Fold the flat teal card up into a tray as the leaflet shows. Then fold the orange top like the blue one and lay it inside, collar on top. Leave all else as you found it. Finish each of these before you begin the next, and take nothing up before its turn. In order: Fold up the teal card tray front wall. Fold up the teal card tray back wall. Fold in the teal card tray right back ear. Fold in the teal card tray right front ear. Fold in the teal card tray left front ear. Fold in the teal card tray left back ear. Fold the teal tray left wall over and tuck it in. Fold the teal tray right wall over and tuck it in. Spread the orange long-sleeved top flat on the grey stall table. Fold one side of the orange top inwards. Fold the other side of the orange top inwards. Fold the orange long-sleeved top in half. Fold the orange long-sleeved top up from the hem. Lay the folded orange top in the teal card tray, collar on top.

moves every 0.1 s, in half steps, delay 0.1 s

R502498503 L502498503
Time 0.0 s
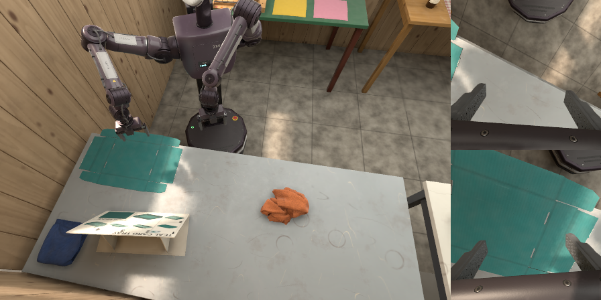C562 R383763412500600500597500523110e359669479 L481755421500600500597500523110e521646481

Le504506492
Le516510484
L501500502e519514479
Le519516479
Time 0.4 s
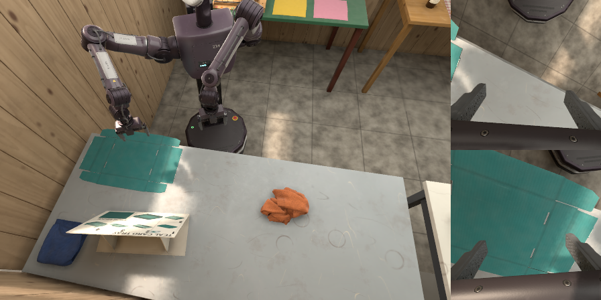C562 R383763412500600500597500523110e359669478 L481755421500600500597500523110e523647480

R500498503
hold
hold
hold
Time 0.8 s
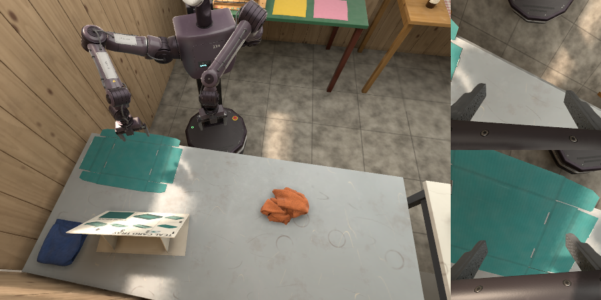C562 R383763412500600500597500523110e359669479 L481755421500600500597500523110e526649478

hold
hold
B502498493
B505495480
B509492464
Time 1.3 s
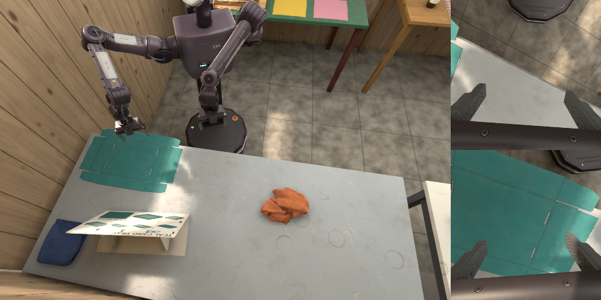C562 R382763412500600500598500522110e358669479 L480755421500600500598500522110e525649477

B513488450
B516485440
B517484435
B517484434
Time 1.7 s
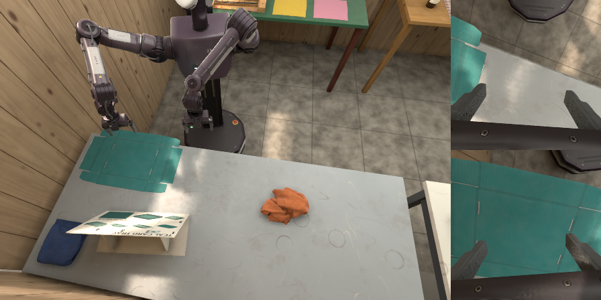C562 R362763420500600500600500508110e348669489 L460755414500600500600500508110e513649464

B516485437
B514487444
B511490455
B508493470
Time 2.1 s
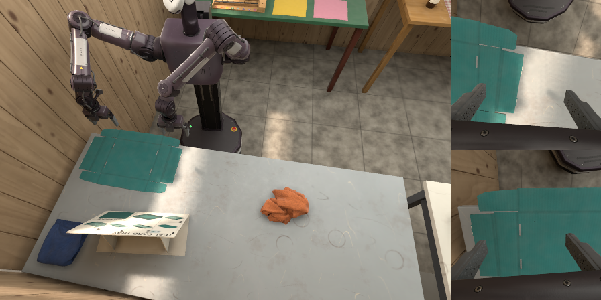C562 R337764435500600500599500488110e337669506 L432755411500600500599500488110e494648449

B504497486
hold
hold
hold
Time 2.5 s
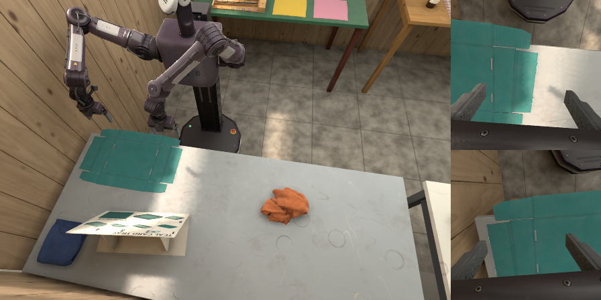C562 R330764440500600500598500483110e334669511 L424755410500600500598500483110e488648445

hold
hold
hold
hold
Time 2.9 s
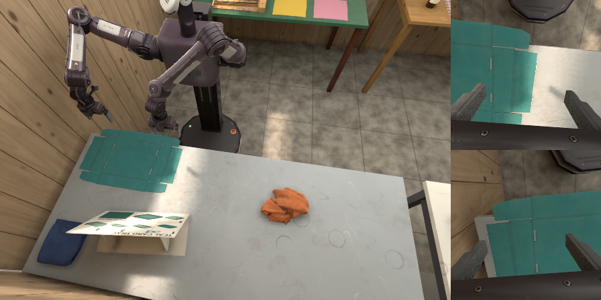C562 R330764440500600500598500483110e334669511 L424755411500600500598500483110e488649445

hold
L504496502
R501488502e499490496 L501488502e494494499
R501476502e499476496 L501476502e493480497
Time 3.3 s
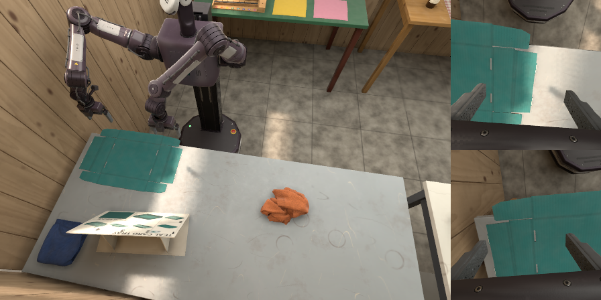C562 R331763440500600500598500483110e334669511 L425755411500600500598500483110e488648445

R502464503e499464496 L501464502e493468497
R503454505e499458496 L504456502e496462498
R502444503e502454496 L504446502e498458501
R503446500e502456496 L502448503e497458502
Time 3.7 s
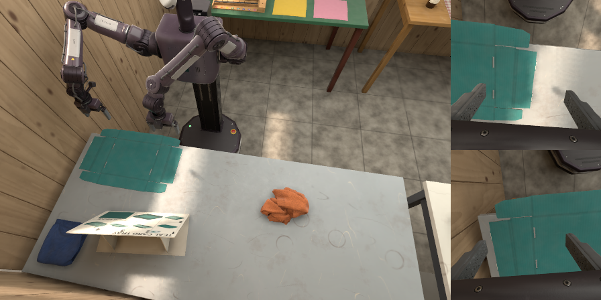C562 R330756440500600500598500483110e334662511 L424748410500600500598500483110e488641445

R501454502e501458494 L502456503e496462501
R501462502e500462493 L503462500e493466497
R501462502e498462494 L503462500e495466496
R502460503e499460496 L502460503e495464496
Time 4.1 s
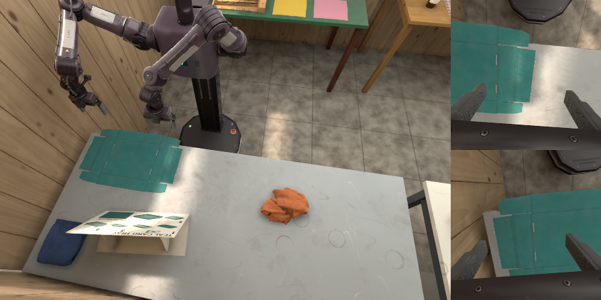C562 R330745440500600500598500483110e335652511 L424737410500600500598500483110e488632446

R502456503e499458496 L502456503e494462499
R504458502e500460493 L504458502e494462499
R504458502e500460493 L504460502e493464497
R502458503e501460494 L503460500e493464497
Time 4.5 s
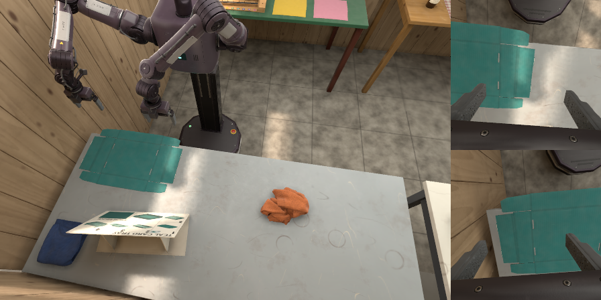C562 R330736440500600500598500483110e335643511 L424728411500600500598500483110e488623446

R502458503e499460496 L501460502e493464497
R502462503e498462494 L502462503e495464496
R502472503e497464492 L502472503e493468493
R504484502 L504484502e493484493
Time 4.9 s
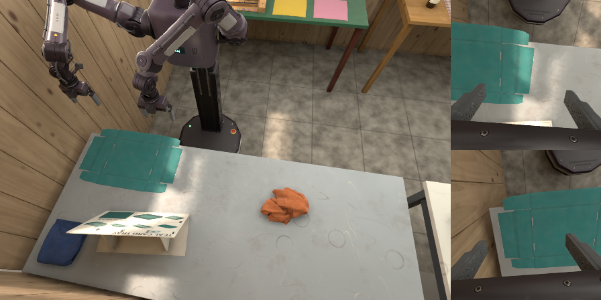C562 R330728440500600500598500483110e335635511 L424720411500600500598500483110e488614446

hold
hold
hold
hold
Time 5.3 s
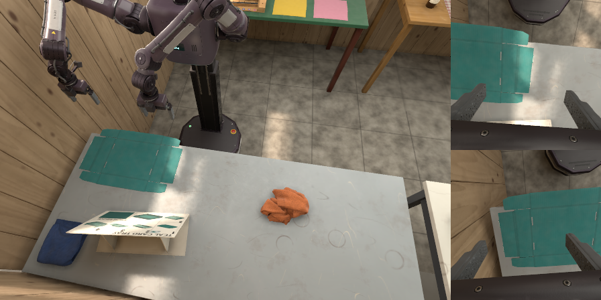C562 R330726440500600500598500483110e334632511 L424718410500600500598500483110e488611445

hold
R505512507495494506497 L513504498500492500500
R509526509492488513494 L523512494500484500500
R511530509490484514500 L527516493500482500500
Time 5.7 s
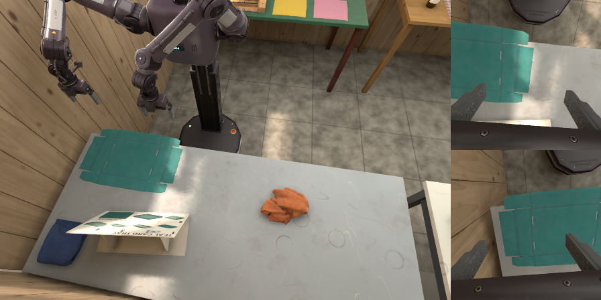C562 R330727441498600499599501484110e334633512 L425719410500600500599500485110e489611444

R511530509489484515491 L529514492500482500500
R511530509489484515500 L527514490500482500500
R511530509489484515497 L526516491500480500500
R511530509489484515500 L527516493498480501500
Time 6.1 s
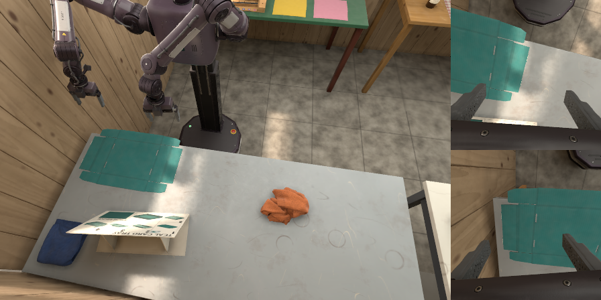C562 R332735442488599490599512496101e333635516 L431722408500600500600500499110e492613441

R511532509489484515496 L529516492498480501500
R511532509487484516500 L529516492500480500500
R511532509488484518497 L530516491500480500500
R511534509488482518500 L530516491500478500500
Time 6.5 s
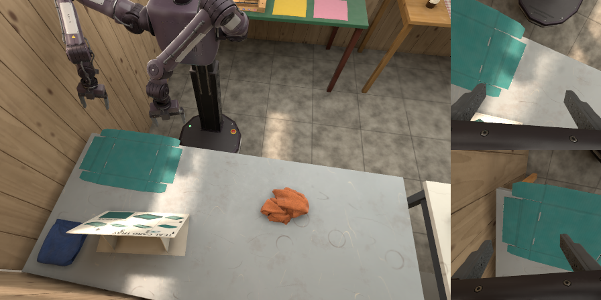C562 R334742443478595479597524507094e333636519 L436726406500600500599500515110e495614438

R514536510487482516497 L530518491500478500500
R514536510486482518500 L530518491500478500500
R516536508487482519496 L531518488500478500500e519518479
R516536508487480519500 L532518490500478500500e526526471
